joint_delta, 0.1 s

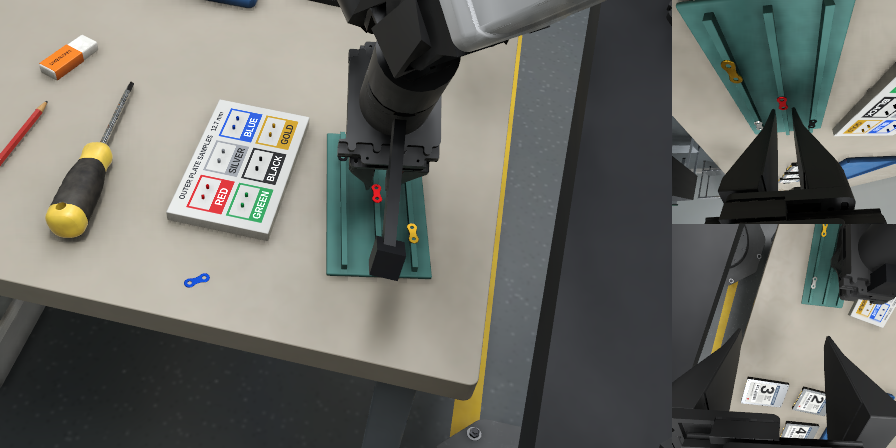R joints 34 -15 116 68 83 104, 242 -101 197, 9 21 -97, 93 33 16, 75. L joints 44 19 120 14 77 -26, 326 16 29, 16 -46 -87, 95 30 2, 15. Camera 255 495 548, 14 -62 -77, -95 -29 6

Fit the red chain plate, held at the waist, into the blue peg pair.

L500507502491498501500
